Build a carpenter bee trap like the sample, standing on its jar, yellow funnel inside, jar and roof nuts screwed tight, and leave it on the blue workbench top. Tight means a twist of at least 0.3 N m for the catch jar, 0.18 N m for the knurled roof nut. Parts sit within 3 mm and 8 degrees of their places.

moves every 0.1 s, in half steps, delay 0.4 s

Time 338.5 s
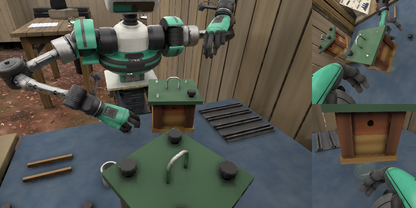C530 R478606402522583552594496466044t515517624i523576625m507576625r490541566l479539560e369566423 L559551439510599492561501579040t515481624i524426626m506426625r490460566l479461560e595545528

R492500525464454501500
R490500522465454499500
R491502520466454499500
R491506520468456500500
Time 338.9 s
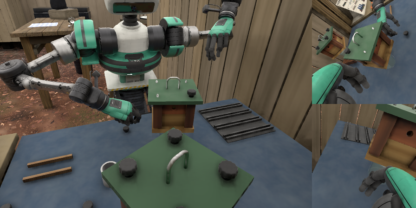C530 R475606406507594533600491502044t515517624i523576625m507576625r490541566l479539560e371567421 L561553440511599491564500577040t515481624i524426626m506426625r490460566l479461560e594547530

R492518516477470501500
R494530511489486501500
R498526506
R499512502
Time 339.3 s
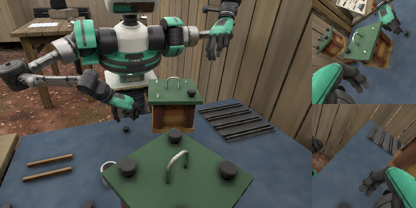C530 R473607410500600508593497537044t515517624i523576625m507576625r490541566l479539560e372567419 L561553440511599491564500577040t515481624i524426626m506426625r490460566l479461560e594547530

R500502500500500500500
hold
hold
hold
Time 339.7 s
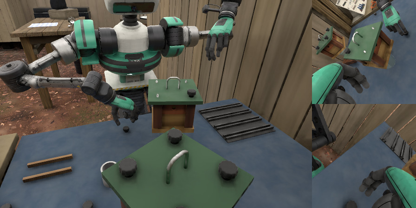C530 R472612411500600500588500547044t515517624i523576625m507576625r490541566l479539560e372568420 L561553440511599491564500577040t515481624i524426626m506426625r490460566l479461560e594547530

R499518502
R499536502
R499542502
R500534500
R500520500
R498508499
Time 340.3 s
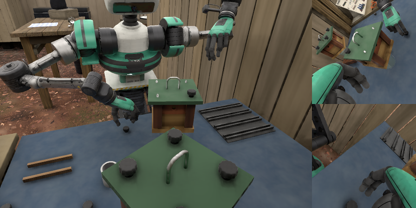C530 R472613411500600500588500547044t515517624i523576625m507576625r490541566l479539560e372568420 L561552440511599491564500577040t515481624i524426626m506426625r490460566l479461560e594547530

hold
hold
Rt500503500i500497500m500498500 Lt500503500i500497500m500497500
Rt500505500i500495500m500496500 Lt500509500i500491500m500491500
